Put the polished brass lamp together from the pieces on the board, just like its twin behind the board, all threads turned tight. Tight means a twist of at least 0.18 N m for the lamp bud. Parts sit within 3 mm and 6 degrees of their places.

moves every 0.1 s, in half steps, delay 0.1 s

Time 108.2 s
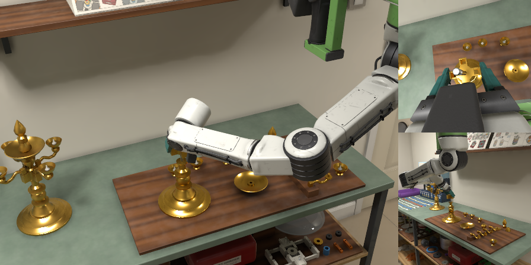C533 R478705546478579557593500536069e556654461

R501532502
R501520502
R501508502
hold
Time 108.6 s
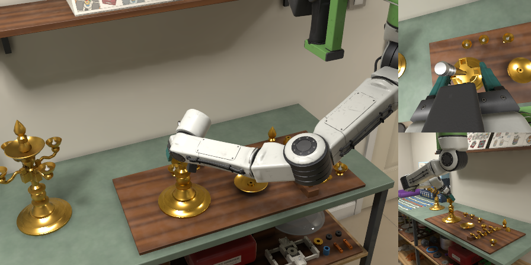C533 R478710546478579557593500536069e556656462

hold
R500498500
hold
hold
hold
R500500500500500500510
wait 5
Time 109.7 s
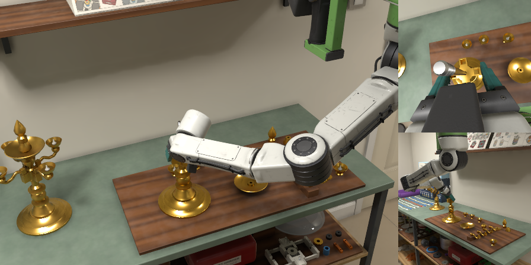C533 R478710546478579557593500536079e556657462

R504498494
R510496478
R518492460
R524490444
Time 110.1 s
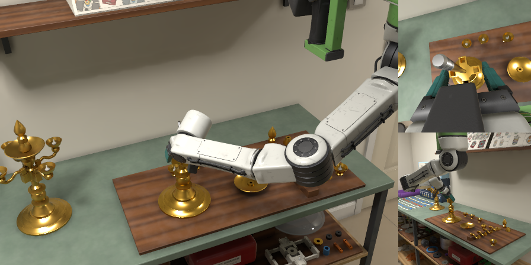C533 R479710543478579557593500536079e559657459

R525490440e535496459
R520492450
R513494469
R507498486
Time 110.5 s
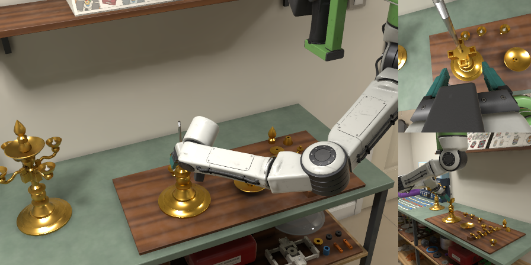C533 R484708532478579557593500536079e566656452

hold
hold
hold
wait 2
R497498499
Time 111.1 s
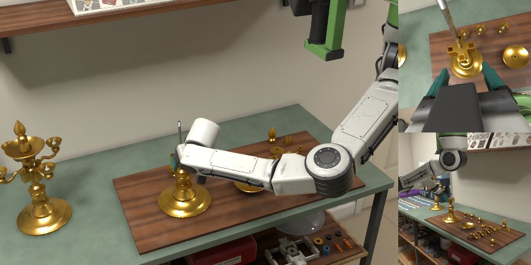C533 R484708531478579557593500536079e566657452

hold
hold
hold
R507480501497504499460
R519464503495508498460
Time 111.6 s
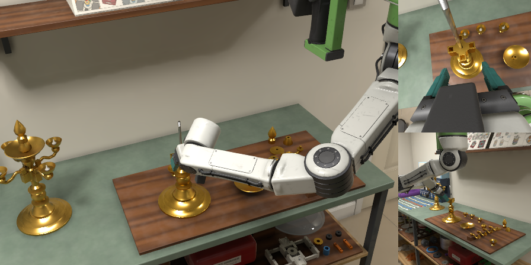C533 R484708531478579557593500536079e565656451

R545472509490518498460
R573496515485530495500e499472487
R597520520478542494460e496472491
R611536521474548496460e494476496
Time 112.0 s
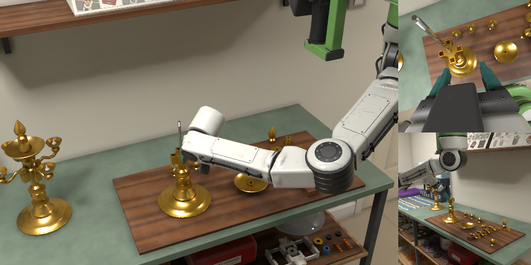C533 R495704533489584553598500520061e565650449

R618542522473550498466e490480502
R617544520471550499500e485480506
R615544521470550502500e478480514
R613542522472550505500e474482520
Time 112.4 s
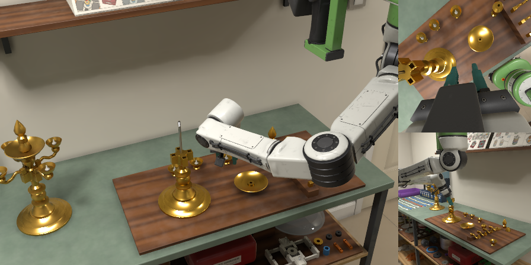C533 R520713537506593535599500484025e562645450

R611542521473550509500e469480524
R611542521475548508500
R608540520476548510500
R606540521476550515500
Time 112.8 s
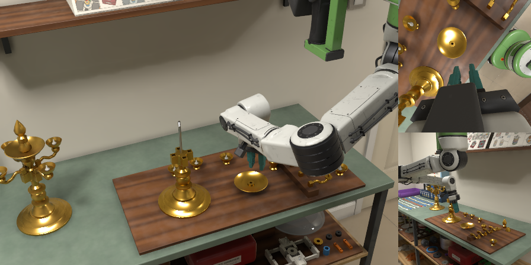C533 R543722542508599514587500450023e555643457

R605540523477550518500
R605538523480548519500
R603538524482548519500
R599536524484546520500
